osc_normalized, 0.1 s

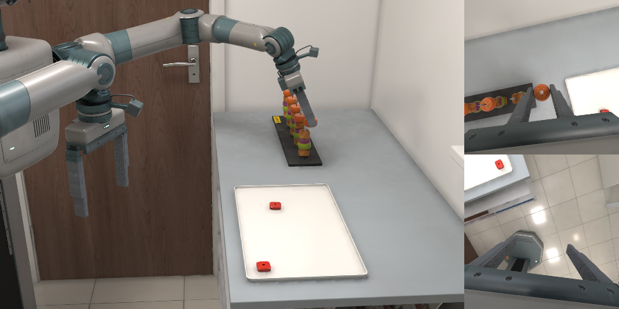R 486 -191 1075, 0 0 -100, 0 -100 0, 128. L 683 586 999, 37 16 -91, 40 -92 0, 42. Base. Camera 1161 -1058 1644, -37 83 -41, 91 41 0

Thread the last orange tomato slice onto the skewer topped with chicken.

[0.000, 0.000, 0.000, 0.000, 0.000, 0.000, -1.00, -0.050, 0.102, 0.007, 0.000, 0.002, 0.014, 0.36, 0.000, 0.000, 0.000]
